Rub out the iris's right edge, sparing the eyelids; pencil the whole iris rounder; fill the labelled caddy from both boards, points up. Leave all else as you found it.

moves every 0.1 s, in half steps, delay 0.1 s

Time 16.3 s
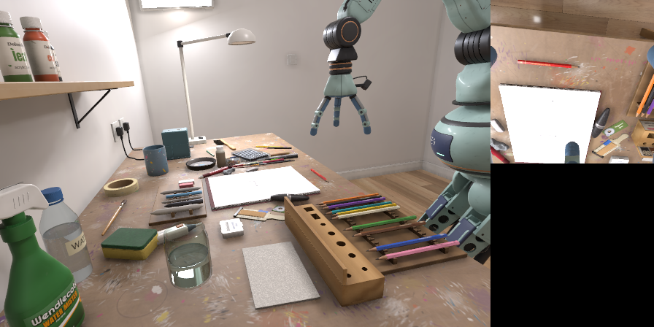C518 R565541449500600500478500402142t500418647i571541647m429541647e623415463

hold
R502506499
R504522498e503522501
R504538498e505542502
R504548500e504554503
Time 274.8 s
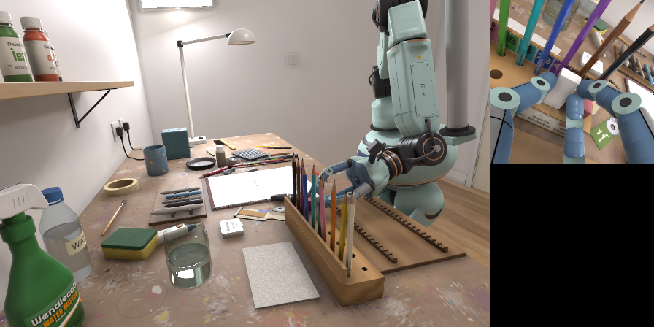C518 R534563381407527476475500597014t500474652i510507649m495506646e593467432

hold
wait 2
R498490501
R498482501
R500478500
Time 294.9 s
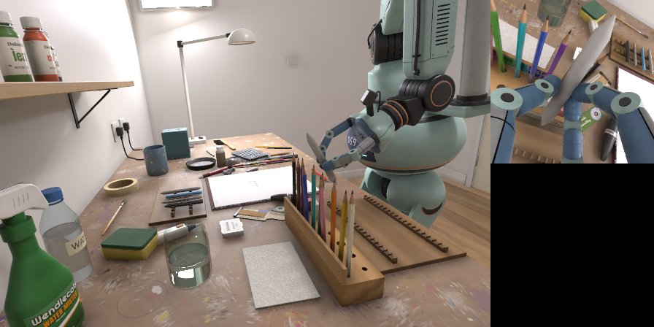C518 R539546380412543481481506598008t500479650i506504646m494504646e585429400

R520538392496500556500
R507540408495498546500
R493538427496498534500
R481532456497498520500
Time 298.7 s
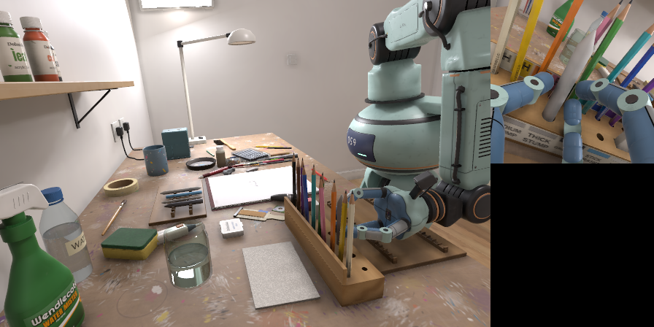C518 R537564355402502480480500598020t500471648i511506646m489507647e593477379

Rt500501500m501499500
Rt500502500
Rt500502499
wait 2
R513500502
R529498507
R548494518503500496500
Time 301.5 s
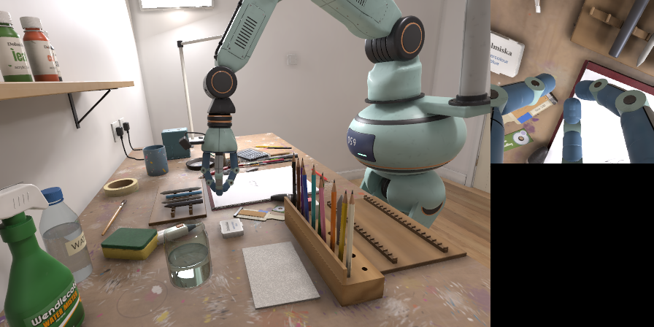C518 R476566410493599489491510599017t500473647i510506647m490506646e534440440

R403504509525486496500
R429502506521490500500
R458502502515496503500
R481500499
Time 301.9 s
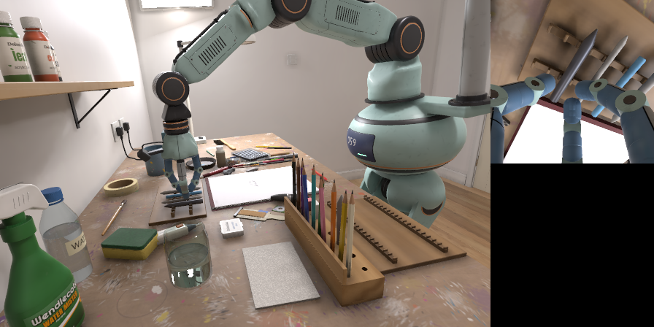C518 R455566413499600507480493598017t500473647i510506647m490506646e526462438

hold
hold
R499500498
R499500498500498500500
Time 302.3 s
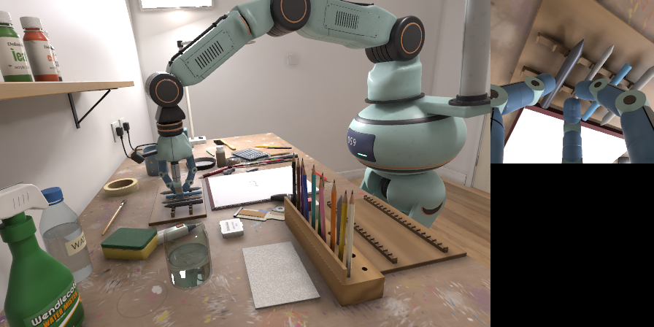C518 R453566414498599510480490597017t500473647i510506647m490506646e526465437

hold
hold
R500510500
R500522500
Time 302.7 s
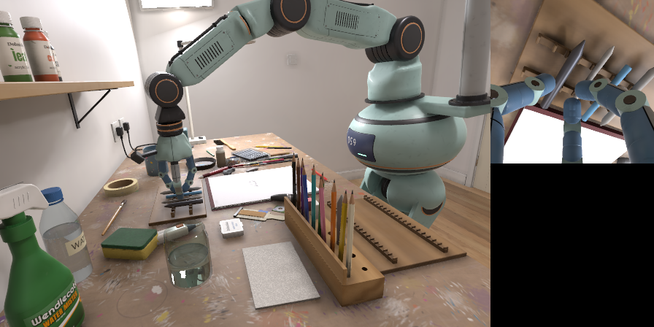C518 R452566413498599510479490597017t500473647i510506647m490506646e526465437

R500532500
R500534500
R499526498
R500518500
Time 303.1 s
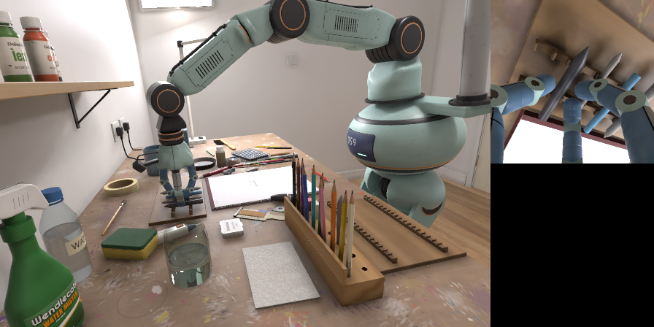C518 R452572413498599510479490597017t500473647i510506647m490506646e525470436

R500508500
hold
hold
hold
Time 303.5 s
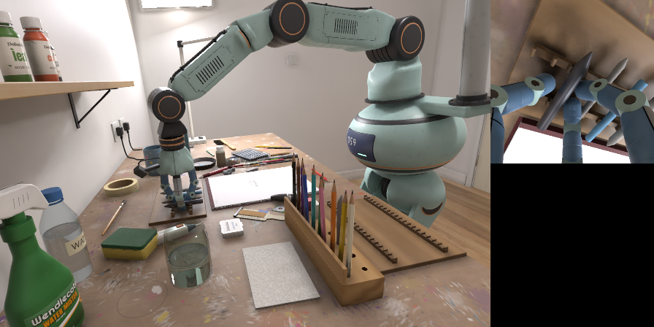C518 R452575413498599510479490597017t500473647i510506647m490506646e525472436

Rt500505501i495497499m505497499
Rt500506501
Rt500506501
R500500500500502500500t500508499
Rt500508499
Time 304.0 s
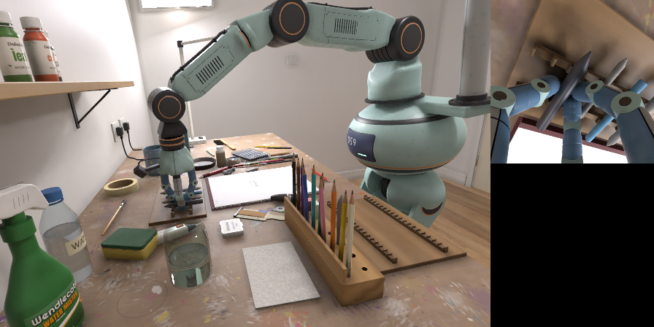C518 R452575413498599510479490597009t500478648i507504646m493504646e525472436

Rt500507500i497498499
Rt500507500i496497497m503497498
Rt500508499i494495496m505495497
Rt500509498i494494496m506494496
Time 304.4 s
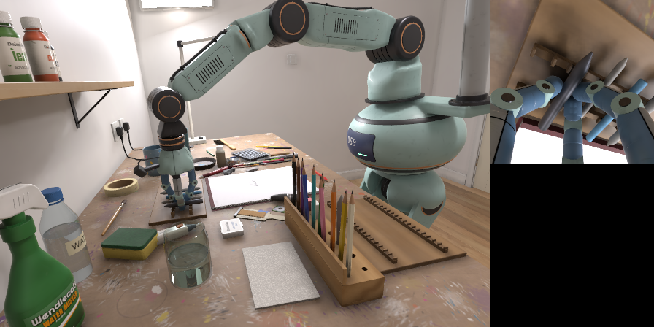C518 R452574413498599510480490597008t500481650i507505647m493505646e525472436

Rt500509497i493493495m507493495
Rm507492495
hold
R500500500
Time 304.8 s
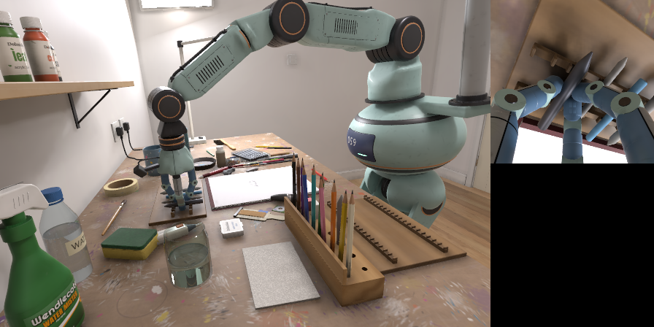C518 R452574413498599510480490597006t500481650i507504646m494504646e525472436

R500490500
R502476499498500501500
R517460498491502505500
R538452498481506508500
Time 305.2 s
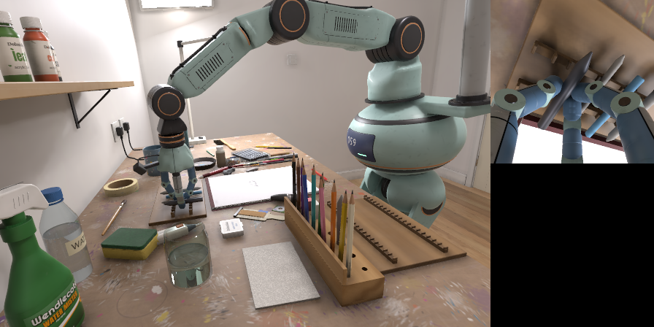C518 R453572413497600509480490598006t500481650i507504646m494504646e525469436

R560460498472514515500
R577474495467520520500
R588480496468522526500
R594480493474524532500
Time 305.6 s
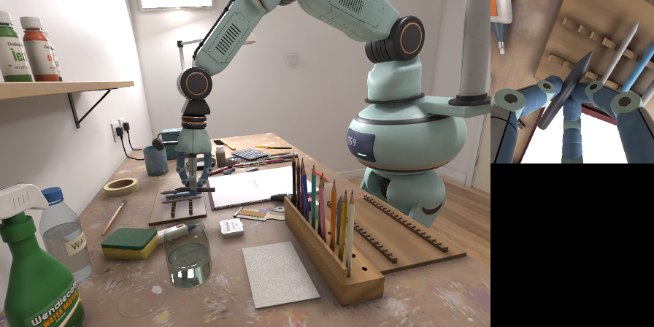C518 R464564412486599491490508599006t500481650i507504646m494503646e532443441

R597482496482526539500
R602482496488524545500
R604482495496518548500
R599484495506510549500
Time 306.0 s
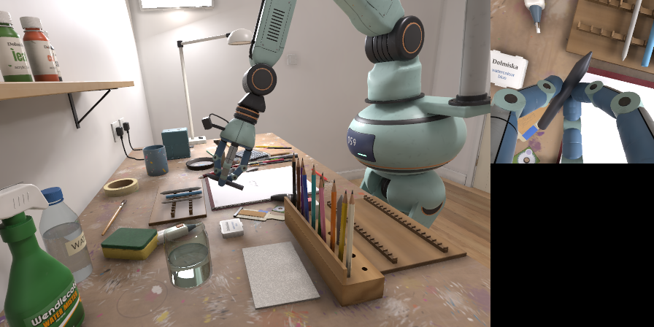C518 R485559410455587481503522597006t500481650i507504646m494503646e545426439

R596486494516500555500
R595488490524492558500
R596488481526484561500
R596488467525478564500
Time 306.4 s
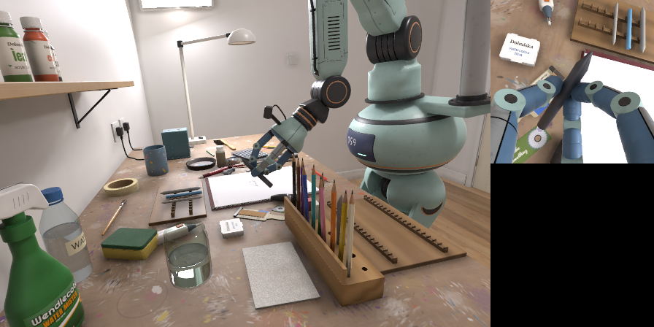C518 R506555409424564489497514599006t500481650i507504646m494503646e554428422

R592490447519476560500
R588494426510478553500
R575500410500480543500
R561504402492480532500
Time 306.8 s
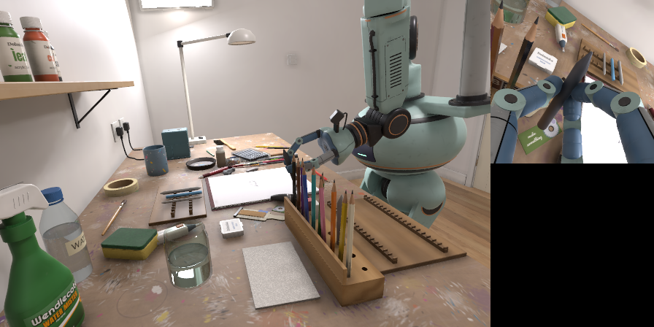C518 R525551398406528481479495598006t500481650i507504646m494503646e569449395

R549506397487480523500
R542506396486480516500
R527510406486484512500
R511516419490486510500
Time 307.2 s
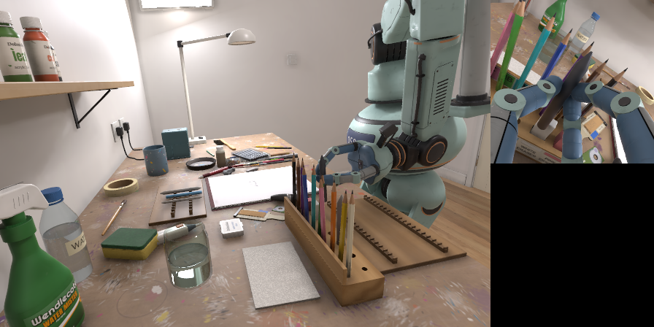C518 R536550375406508466466497594006t500481650i507504646m494503646e584461384

R492520447494490506500
R482518475
R485512492
hold
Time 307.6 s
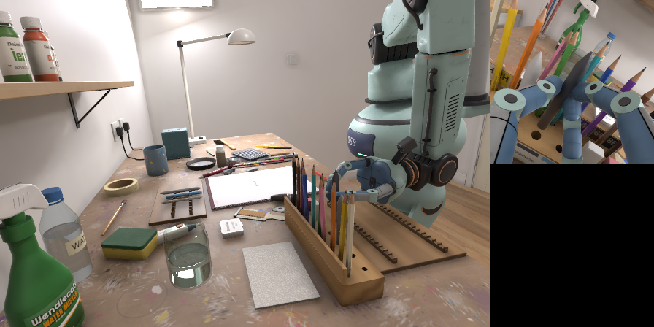C518 R536554363408501460460500592006t500481650i507504646m494503646e585467382

hold
hold
hold
R500504500
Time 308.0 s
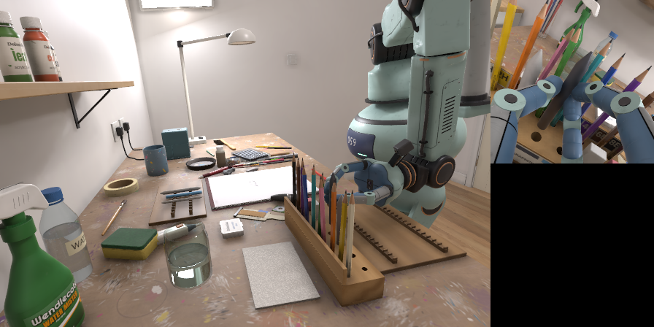C518 R535554363408501460460501592006t500481650i507504646m494503646e584468383

R502508499
R503512501
R503512501502500499500
R503510501
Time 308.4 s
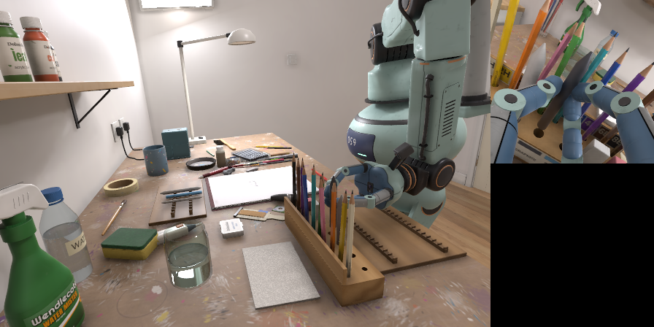C518 R536556363408502460460500592006t500481650i507504646m494503646e584469382

R503510501
R501510502
R497508499
R495506498
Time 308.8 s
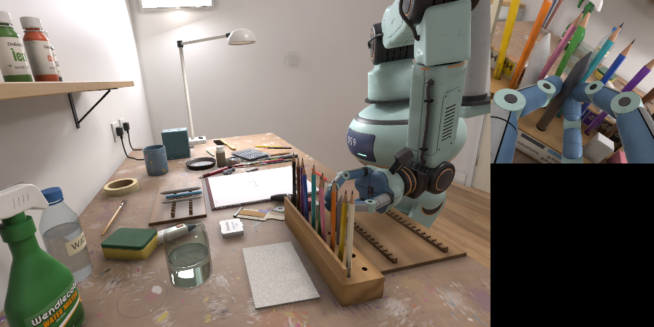C518 R536558363408502460460500592006t500481650i507504646m494503646e584471382

R496506500
R496506500
R498506501
R500506500
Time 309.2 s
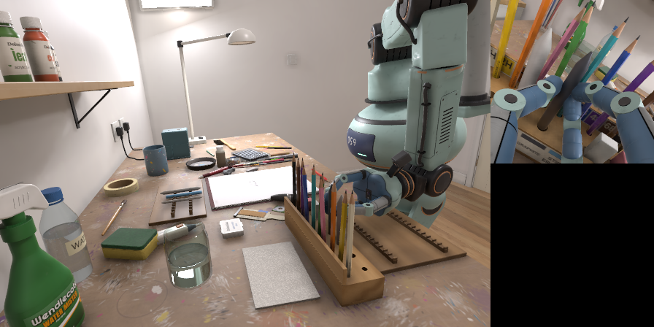C518 R535560363408502460460500592006t500481650i507504646m494503646e583472382

R500508500
R500510500
R500512500
R500510500
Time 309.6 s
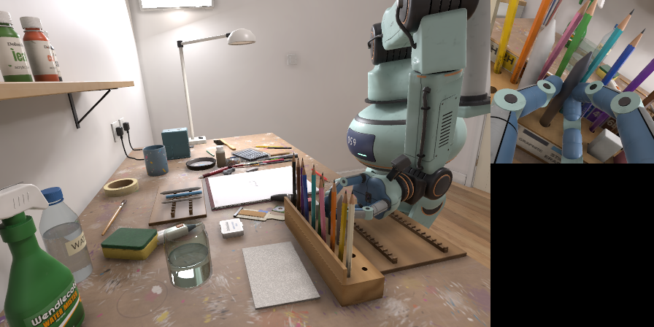C518 R535562363408502460460500592006t500481651i507504646m494503646e583474382

R500510500
R501508502
hold
R500502500
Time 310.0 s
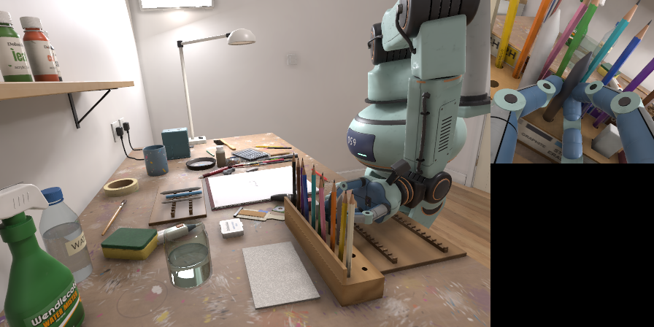C518 R535563363408502460460500592006t500481651i507504646m494503646e583476382

hold
hold
Rt500495499i504502500m496502500
hold
Rt500495499
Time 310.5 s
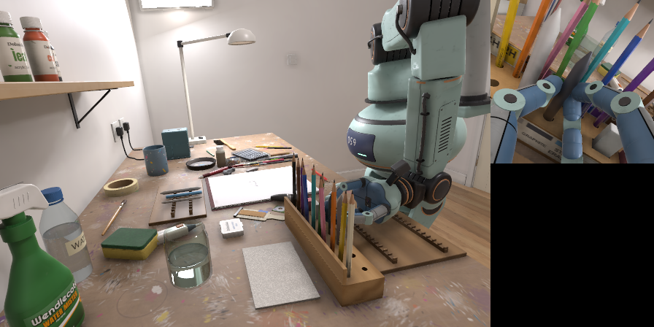C518 R535564363408502460460500592008t500479650i507504646m493504646e583477382

Rt500495498m497502500
Rt500496499m499501501
hold
Rt500500501
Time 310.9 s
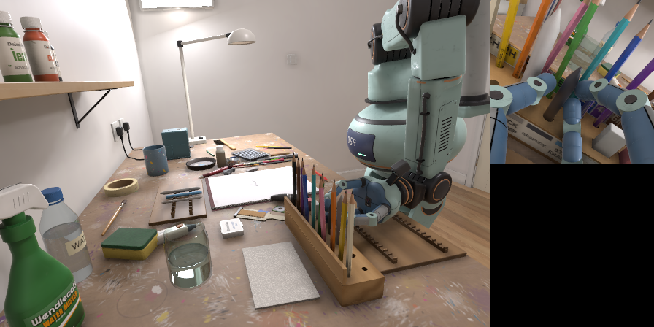C518 R535564363408502460460500592017t500473648i510506646m490506645e583477382

Rm499500501
Rt500501500m500500501
hold
Rm501499500
Rt500501499m501500499
R503500501t500502499i500500501
R512498505t500503499m499500500
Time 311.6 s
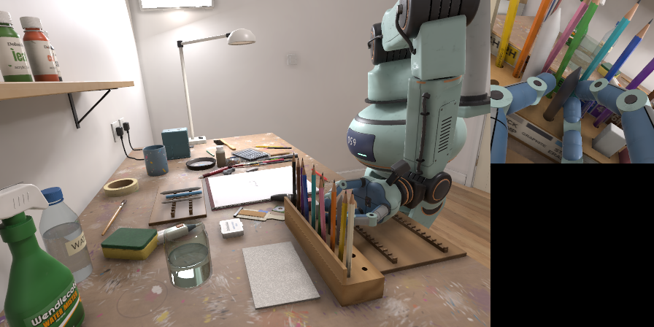C518 R535564363408502460460500592017t500474648i510506646m490505647e583477382

R524496512t500502499m499500500
R537492523502502495500t500502499
R539488538501504486500
R507482555503506467500
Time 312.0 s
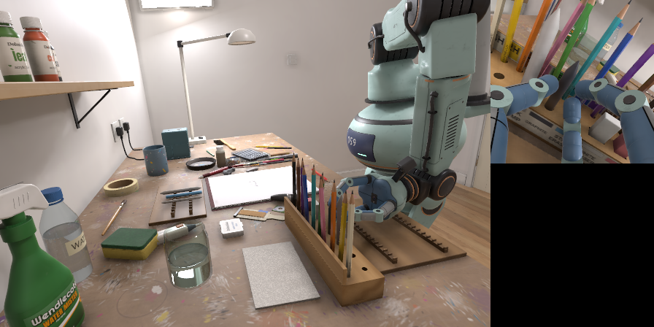C518 R540563366408504460460500592015t500477647i511506647m490506647e587475380

R468476567506510447500
R445470579507512433500
R438470588507514428500
R437472586508514430500
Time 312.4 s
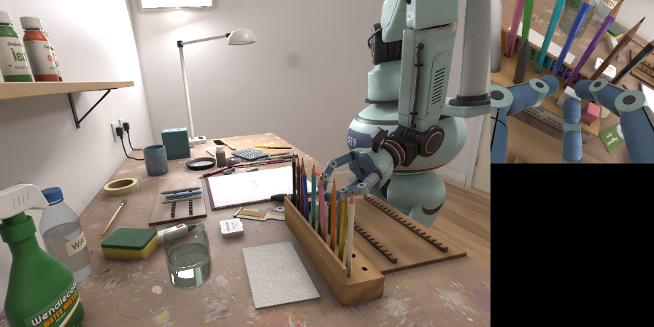C518 R536559380414538466468510594015t500477647i510506647m490506646e579450390

R436476580507512433500
R431482571507508437500
R421486565507508442500
R412492556506506447500
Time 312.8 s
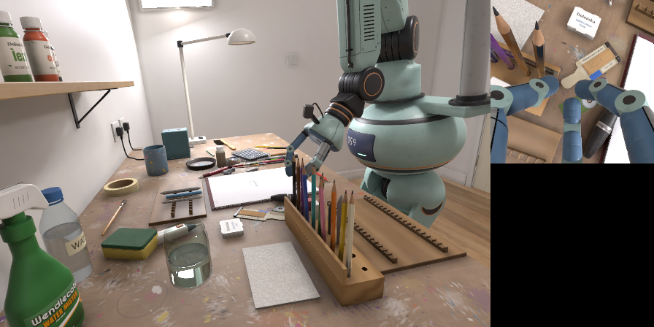C518 R523555398440577476483517597015t500477647i510506647m490506646e562421422

R404500549506506452500
R396508544507504458500
R389516534505500463500
R392522526506496472500
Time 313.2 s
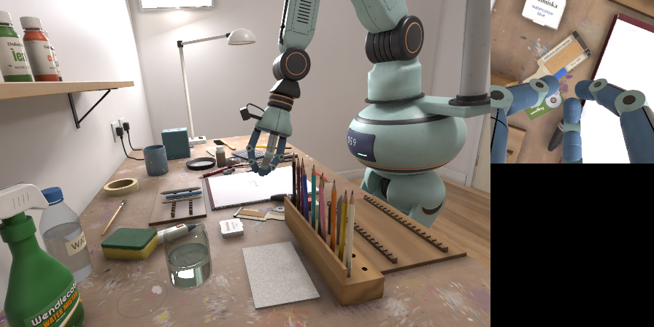C518 R503555410470594482493517598015t500477647i510506647m490506646e552418440

R399524522508494477500
R399524520510490481500
R400524517510488485500
R399522515512488489500
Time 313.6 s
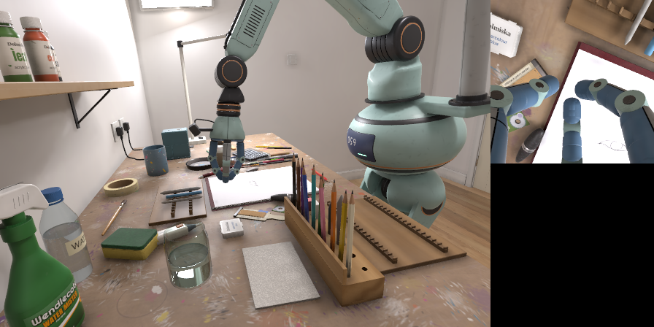C518 R480560415490599487491512599015t500477647i510506647m490506646e538432444

R399522515513488491500
R412520513513488495500
R422518512512490498500
R445512507509494500500
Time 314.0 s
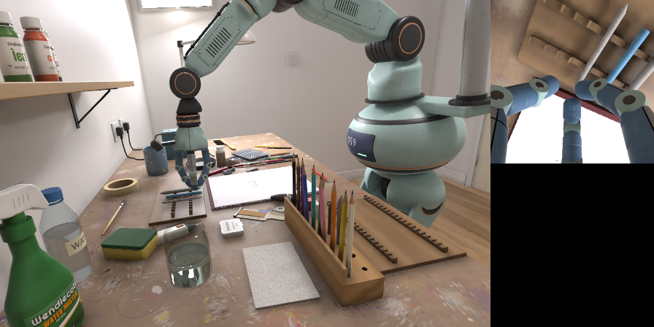C518 R459565419499600496483504598015t500477647i510506647m490506646e527452444

R466508504507498501500
R485502501
R496500500
hold
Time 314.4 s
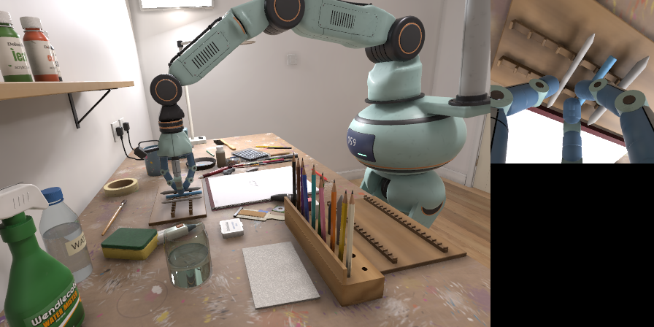C518 R451567421500600501480498598015t500477647i510506647m490506646e524463443

hold
R499510498
R499522498
R502532499
